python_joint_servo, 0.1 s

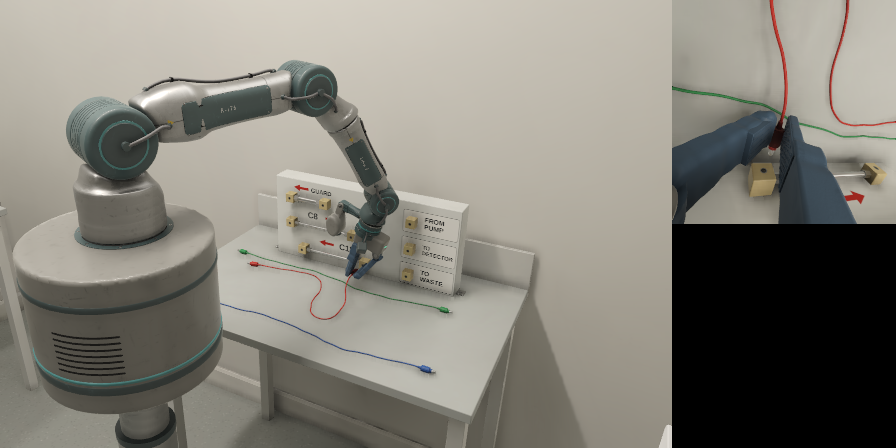R joints 48 78 69 25 42 -44, 494 -407 845, 13 28 -95, 39 87 31, 10. Torso joints 410. Base. Camera -914 -456 1615, 91 6 -41, 7 -100 2
arm.servo_j([0.836, 1.369, 1.209, 0.440, 0.736, -0.767])
arm.gripper.move(0.010)
torso.move(0.410)
base.move(0.000, 0.000, 0.000)

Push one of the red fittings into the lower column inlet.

arm.servo_j([0.834, 1.384, 1.171, 0.430, 0.756, -0.750])
arm.gripper.move(0.006)
